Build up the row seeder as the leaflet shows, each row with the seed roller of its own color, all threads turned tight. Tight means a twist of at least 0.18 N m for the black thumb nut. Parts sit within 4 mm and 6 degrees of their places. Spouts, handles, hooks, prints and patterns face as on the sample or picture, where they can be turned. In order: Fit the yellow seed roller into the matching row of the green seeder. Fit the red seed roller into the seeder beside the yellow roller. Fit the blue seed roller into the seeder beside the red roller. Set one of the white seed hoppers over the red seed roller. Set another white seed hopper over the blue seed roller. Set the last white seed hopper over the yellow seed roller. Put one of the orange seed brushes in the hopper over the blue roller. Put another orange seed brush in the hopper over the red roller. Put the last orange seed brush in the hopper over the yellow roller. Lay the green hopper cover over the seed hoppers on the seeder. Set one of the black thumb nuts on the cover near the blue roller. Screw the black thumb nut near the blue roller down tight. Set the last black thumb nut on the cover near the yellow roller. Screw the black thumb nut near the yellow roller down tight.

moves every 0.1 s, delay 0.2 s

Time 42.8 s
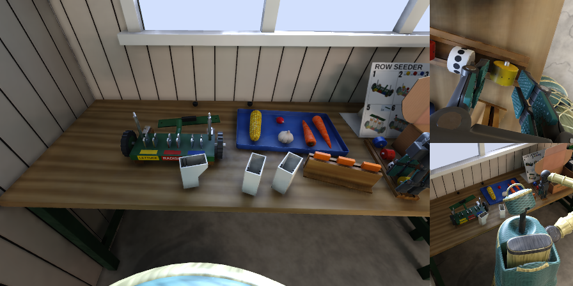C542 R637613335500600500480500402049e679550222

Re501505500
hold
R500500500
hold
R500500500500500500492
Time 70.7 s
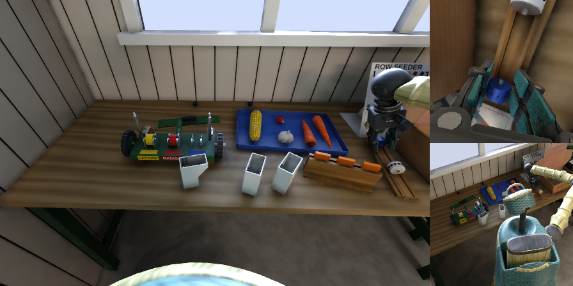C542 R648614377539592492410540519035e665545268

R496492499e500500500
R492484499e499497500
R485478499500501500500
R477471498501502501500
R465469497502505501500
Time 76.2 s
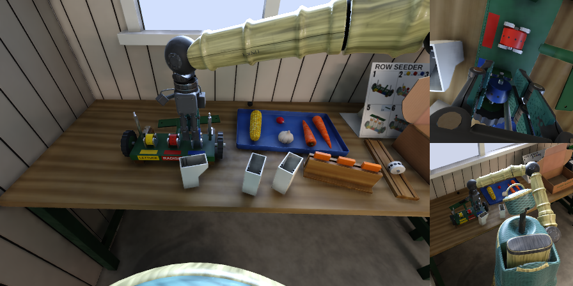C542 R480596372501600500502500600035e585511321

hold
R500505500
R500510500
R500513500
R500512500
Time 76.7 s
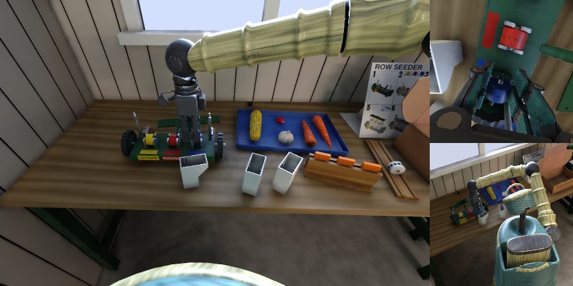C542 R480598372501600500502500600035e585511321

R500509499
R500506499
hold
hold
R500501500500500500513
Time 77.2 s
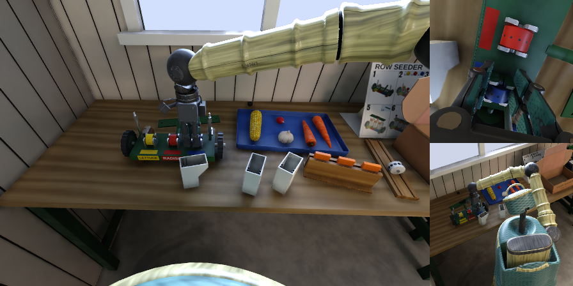C542 R480603372501600500502500600035e585514322

hold
hold
hold
R500499500
R500496500
R500490500
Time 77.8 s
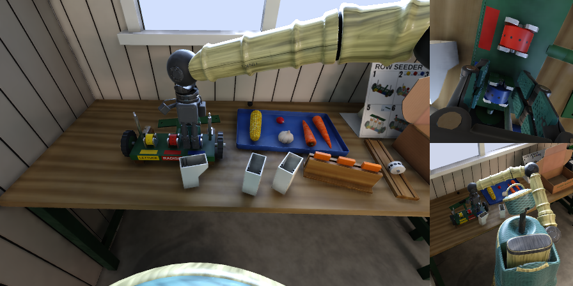C542 R480603372501600500502500600049e585514322

R500479501500500501500
R502468504501501502540
R512462515503504508540
R524462522506507515540e543494480
R540468514507510520538e556480461
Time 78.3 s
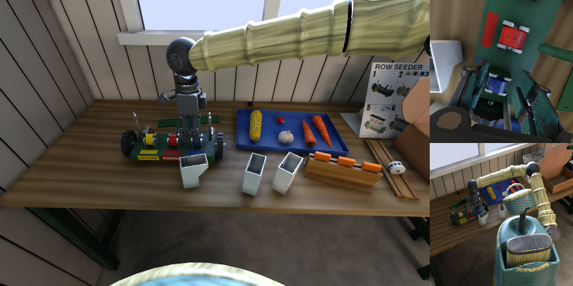C542 R480596372500600501502499600049e587511320

R549477496506511521500e561469444
R549485479505509519500e566482443
R547494469504508516500e566496446
R544502462503507515500e564505446
R541503456503506514500e563513445
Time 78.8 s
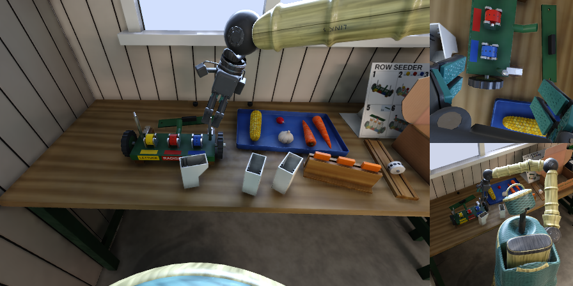C542 R498580376472595513519492598107e616502299

R539505453502506514500e562522444
R536507454501506515500e558529444
R531511457501505515500e553534446
R526513461500505515500e546538451
R516512474500504511500e531530467
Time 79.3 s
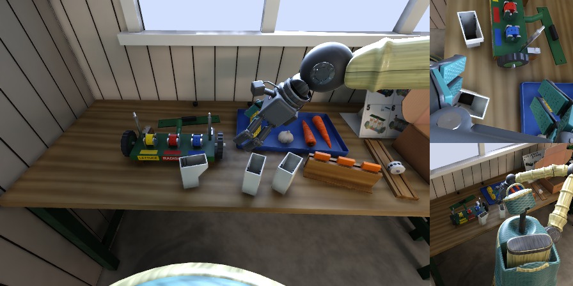C542 R523582351447581525535494594107e649509268

R506512487500502506500e515517485
R499508497499500502500e505507498
Re501502501
R500500500
R500500500500500500500
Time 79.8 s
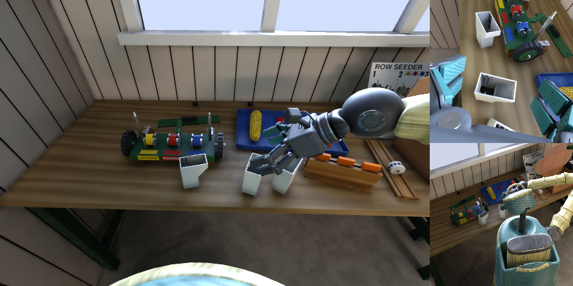C542 R530587339436571529541499591107e663522253

hold
R499500501
R497505501500499500500
R495511502500498500500
R494516503500498500500
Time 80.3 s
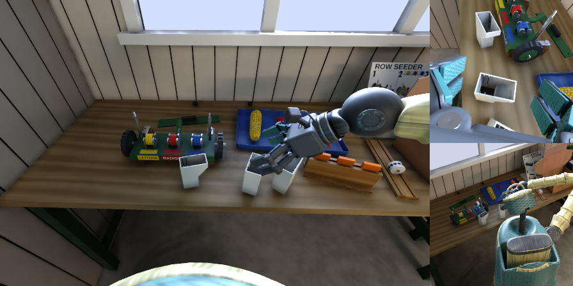C542 R530587339435571529541500591107e663522253

R493518503
R492517502500499500500
R493514503
R496510502
R498506501
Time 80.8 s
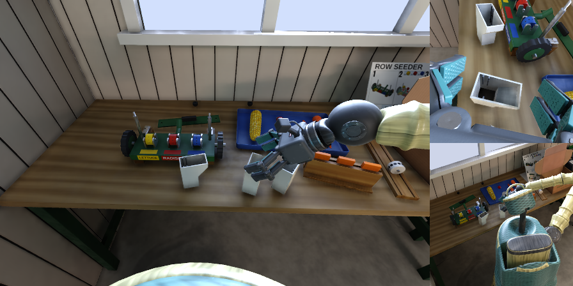C542 R527595341435571527538500592107e661523260

R499503500
R499501500
R499500500
R499499500500500500463
R499500500
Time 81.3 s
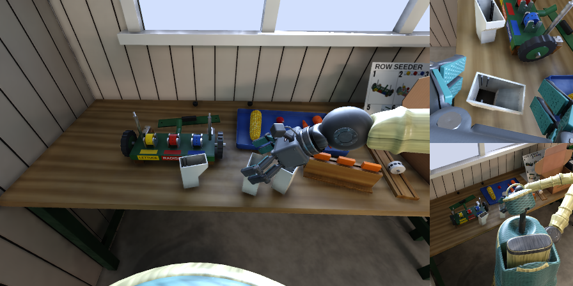C542 R526599341434571527538500593107e660523262

hold
R500501500
hold
hold
R500501500500500500493
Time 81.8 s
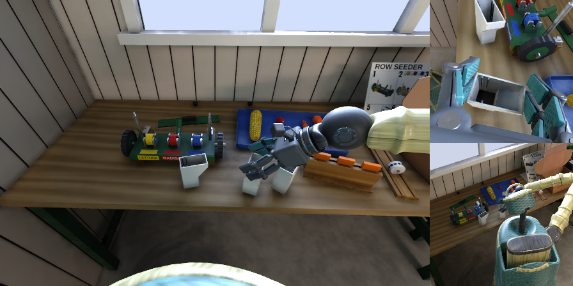C542 R525599341434571527538500593077e660523262

hold
hold
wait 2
R499498501
R499495501
R499488500
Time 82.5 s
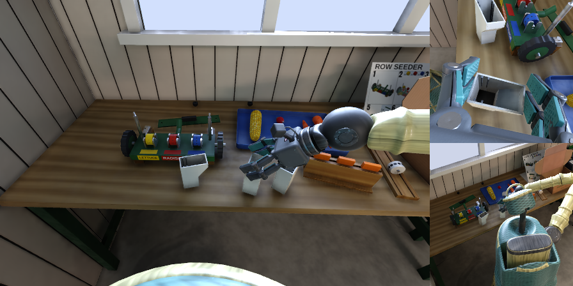C542 R526599341434570527538500593077e660524262

R498480501
R492472505500499499500
R484467510500497499500
R475462517500495499500e483488522
R468459522500494500500e476487531
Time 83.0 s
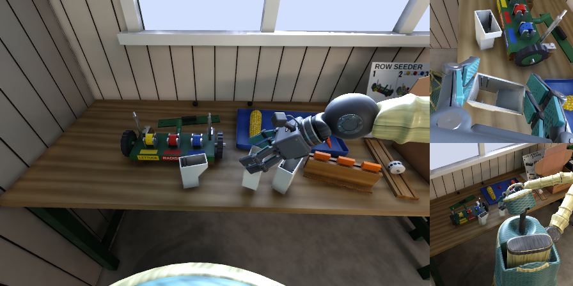C542 R524590342435571527538500593077e659521262

R461461525500493500500e472490538
R457465526500492500500e469493542
R453474527500491500500e464497547
R449482527500491501500e461501550
R445491527500491501500e458505551
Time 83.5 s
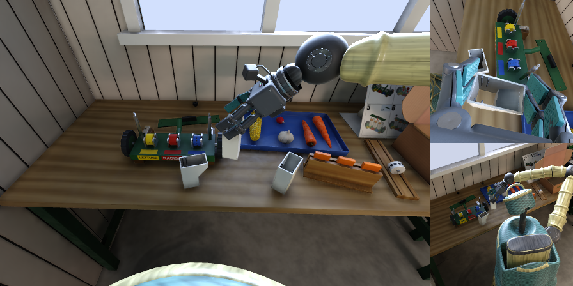C542 R506570354433572518526500597077e646515279

R445497527501491501500e456508548
R446503525501492501500e455510545
R448505524501493502500e456512541
R457507520501495501500
R468509515501497501500
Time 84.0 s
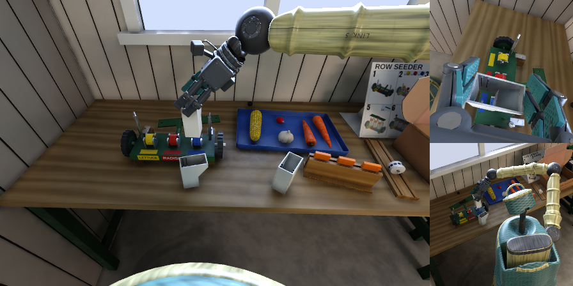C542 R480565367431572507510500599077e622518306

R481511510501498501500
R491514505
R497512502
R500506500
R500502500
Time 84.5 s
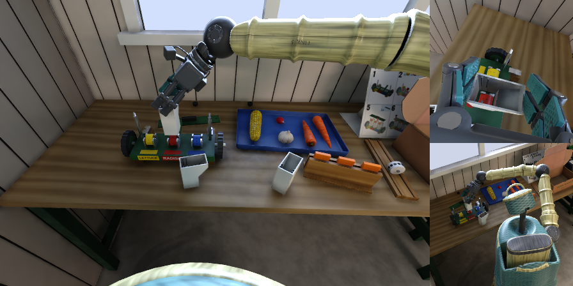C542 R462571375429571501502500600077e609524318

hold
hold
R501500500
hold
hold
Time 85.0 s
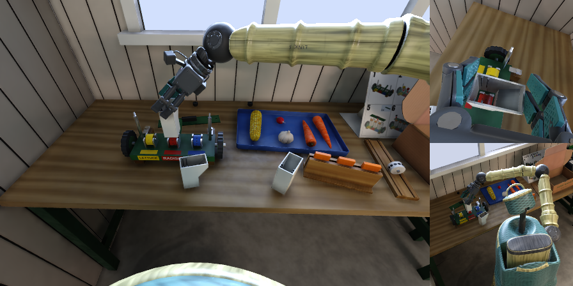C542 R462573376429571502502500600077e609525318

R500502500500500501500
R500505501
R500507501500500501500
R500507500
R500507499
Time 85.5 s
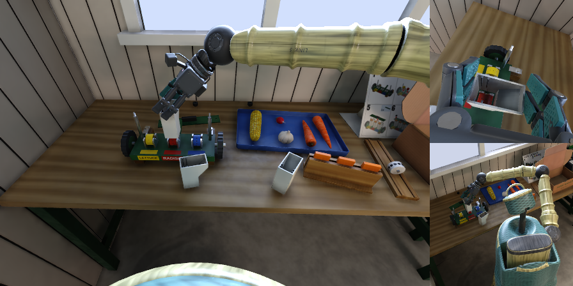C542 R462574376429570502502500600077e609526319

R500506500
R500505500
R500504500
hold
hold
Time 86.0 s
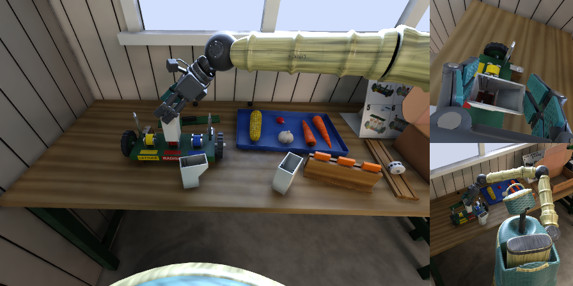C542 R462578376428570502502500600077e610528319

R499500500
hold
hold
hold
R500505499
R500511499
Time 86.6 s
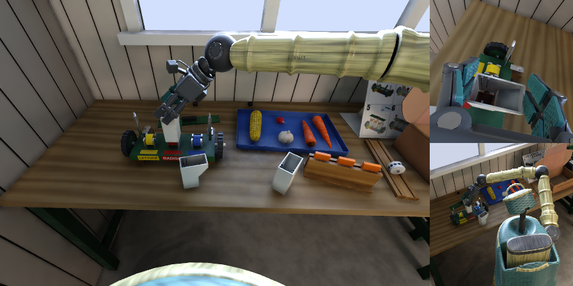C542 R462578376428570502502500600077e610528319

R500515500
R500515501e500504502
R500512500
R500507500
R500504500
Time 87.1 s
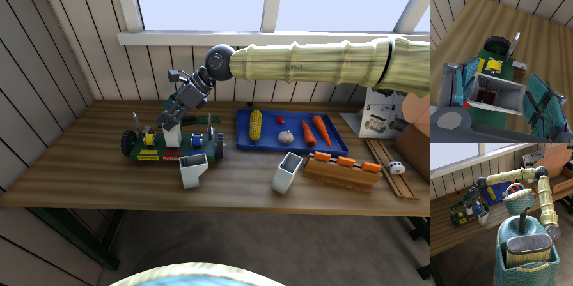C542 R462585376428570502502500600077e610530320

R500501500
hold
hold
R500500500500500500512
hold
hold
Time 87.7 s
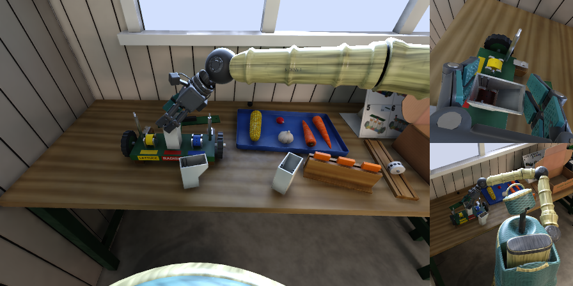C542 R462586376428570502502500600077e610531321

hold
R501498500
R503495500
R508486499
R514474499
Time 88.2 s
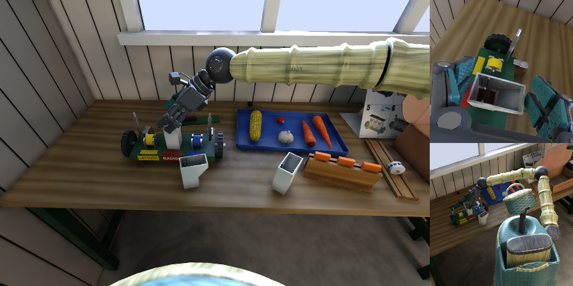C542 R462585376428570502502500600089e610531321

R526468496500502499518
R540469491500506499500e531477468
R553477485499509498500e540474457
R559489480499511498500e544477451
R560501477499513498500
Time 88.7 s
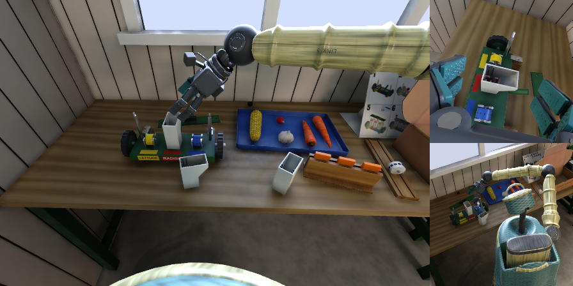C542 R477571373429570506508500600107e619524312

R560508475499513498500
R560511473500513498500
R560514473500512498500
R559515472499512499500e536495440
R558515472499512499500e533499439
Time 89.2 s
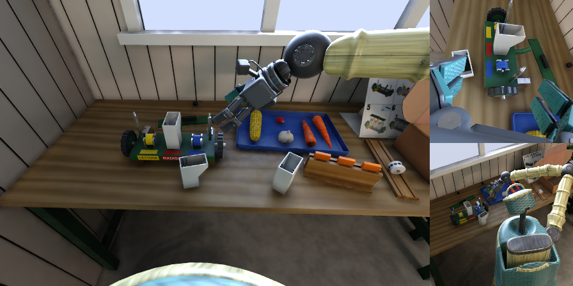C542 R509573360435572523532499595107e643515283

R557514472500512500500e532505437
R557515472500512500500e531511435
R554515474500512500500
R549516477500512501500
R537516483500510501500
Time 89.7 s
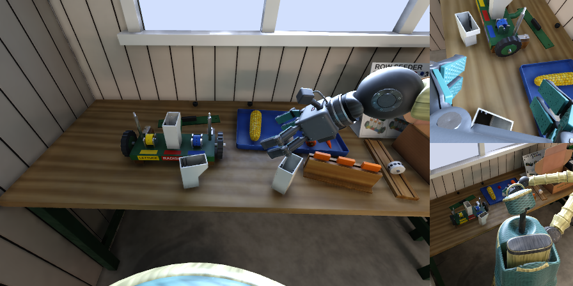C542 R541581345441572537553500585107e662517248

R519515492500506500500
R506510500
R500505501
hold
hold
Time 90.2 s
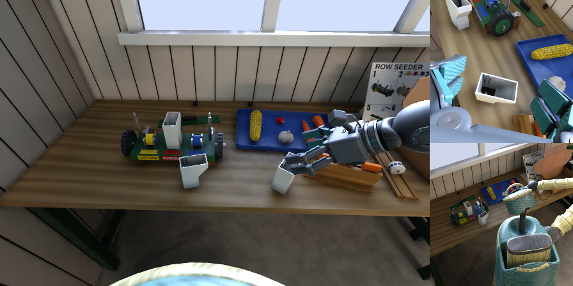C542 R554588339445570545563500578107e670524229

hold
hold
R498505503
R496511505
R494516507500499500500
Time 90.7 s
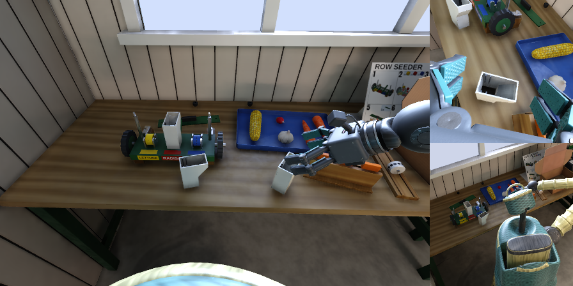C542 R554588339445571545563500578107e670524230

R494517506
R494516505
R495513504
R497509503
R497505502
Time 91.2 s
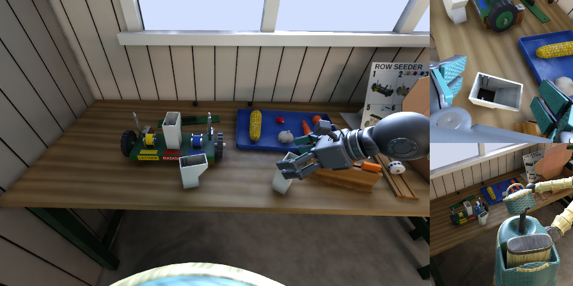C542 R551596342444571544562500578107e668523237

hold
hold
hold
R500500500500500500464
hold
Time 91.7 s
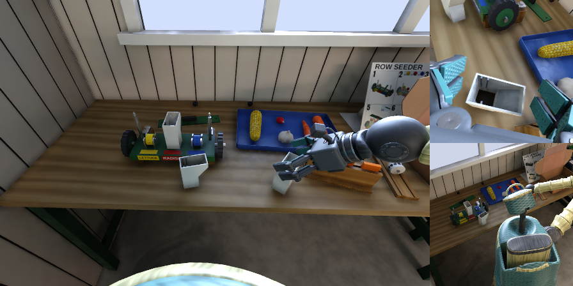C542 R550599343445571544562500578107e667523239

hold
R500500500
hold
hold
R500501500500500500493
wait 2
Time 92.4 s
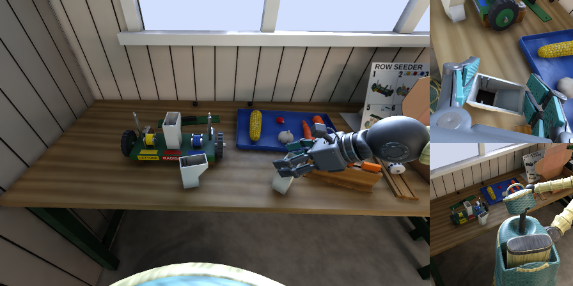C542 R550599343444570544562500578077e667523239

hold
R500501500500500500504
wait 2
R500498500
R499495500
R498487501
R494480502500499499500
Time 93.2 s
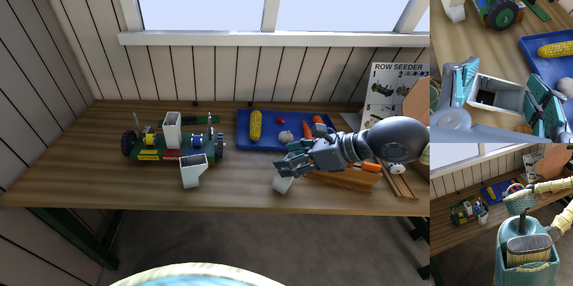C542 R551599343444570544562500578077e668523239

R484474505499496499500
R471471509499492499500
R459470513499489498500
R451468515499488499500
R445469516499488499500
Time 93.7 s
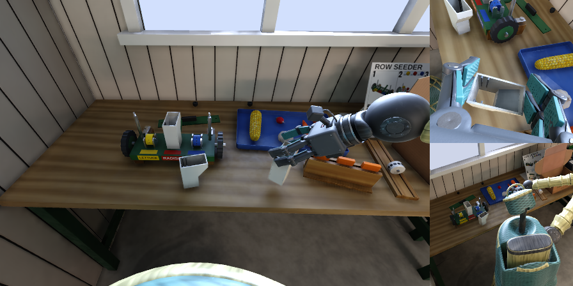C542 R544588345443572540557500582077e664519244

R443472516500488500500
R442475516500488501500e468491551
R441477516500487501500
R440480518500487501500
R440483522501487501500
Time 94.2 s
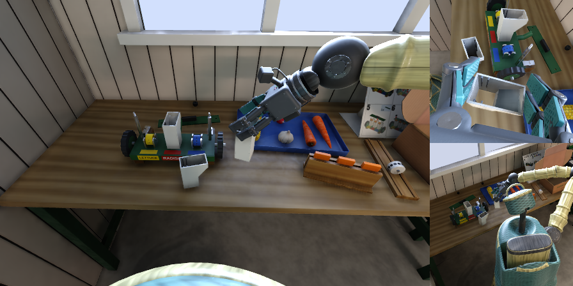C542 R518573353438574526539500592077e649512271

R445488528501486502500e461515555
R452493533501485503500e464524553
R469504534501487503500e473531545
R485513530501491502500
R497517519501495502500
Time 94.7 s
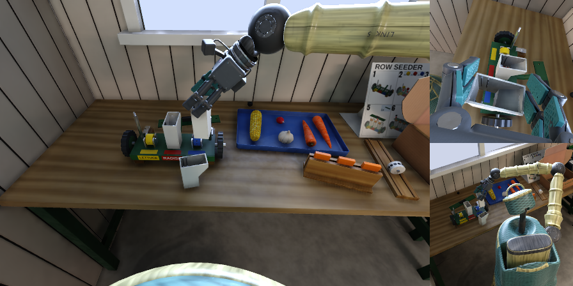C542 R487564365432573509514501599077e628517301

R501517509
R501513503
R501508500
hold
hold
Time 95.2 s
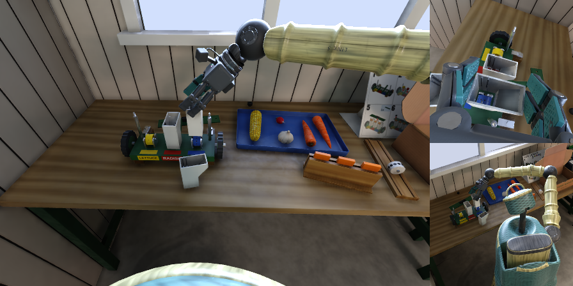C542 R481572376429571501502500600077e624529311

hold
R500500500
hold
R500503500
R500505499501500501500
R500507499
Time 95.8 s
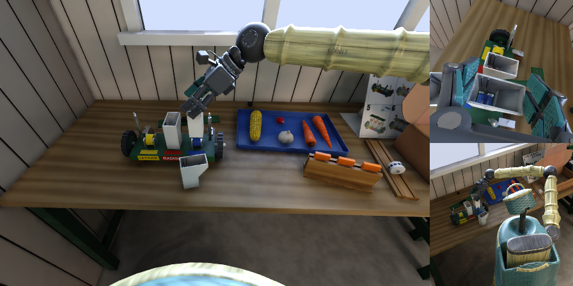C542 R481573376429571502502500600077e624529311

R500507500
R500508500
R500507500
R500506500
R499504500
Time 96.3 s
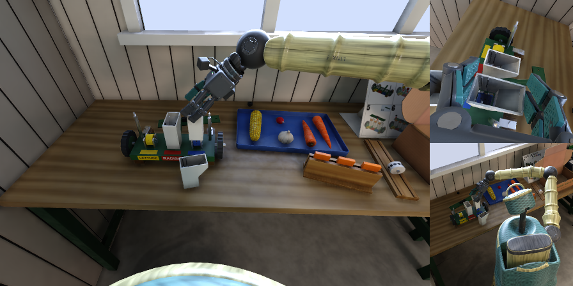C542 R481576376429570502502499600077e625531311

R499503499
hold
hold
R500499500
R500500500
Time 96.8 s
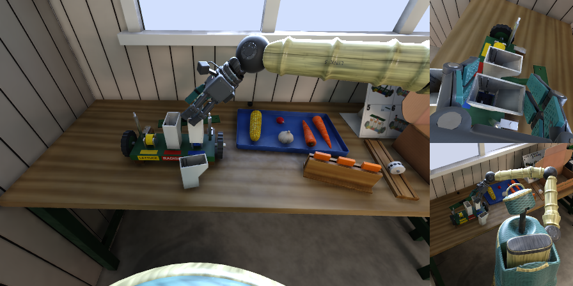C542 R481578375429570502502499600077e625532311

R500505500
R500510500
R500515500
R500516500
R500512500
R500507500
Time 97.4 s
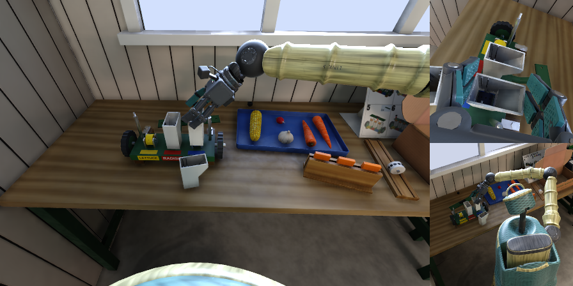C542 R481581375429570502502499600077e625534312

R499503500
hold
hold
hold
Re503516504
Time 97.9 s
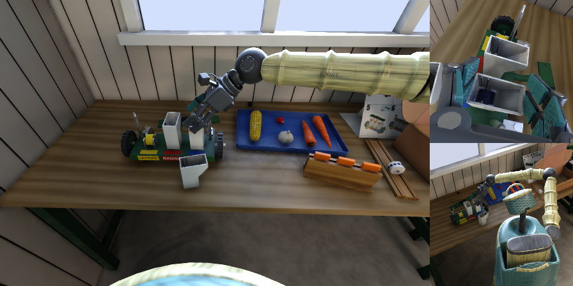C542 R481586375429570502502499600077e625535313

Re505529507
Re505532507
Re505531506
Re503533507
Re502534507
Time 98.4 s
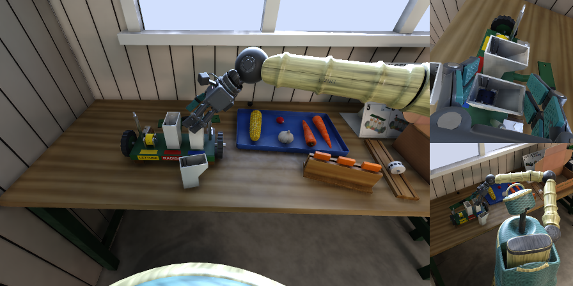C542 R481586375429571502502499600077e627544315

Re501532506
Re500528505
hold
hold
hold
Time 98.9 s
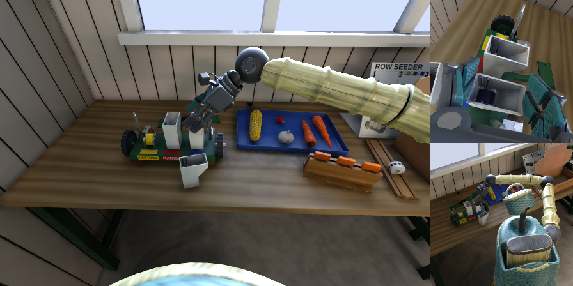C542 R481586376429570502502499600077e628560318

R499501499500499500512
hold
R499500500
hold
R501498500
